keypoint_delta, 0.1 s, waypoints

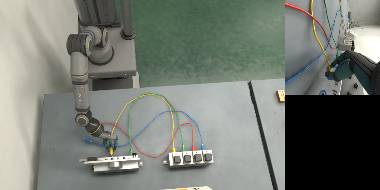R -144 1233 219, 4 72 -69, 100 0 5, 5, tips 13 25 104, 13 48 105, 6 37 52. Base. Camera 1282, 0 93 37, 100 0 0

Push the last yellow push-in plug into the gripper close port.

R499499491509502503499502504t501508498i501492497m500500501 B500499500
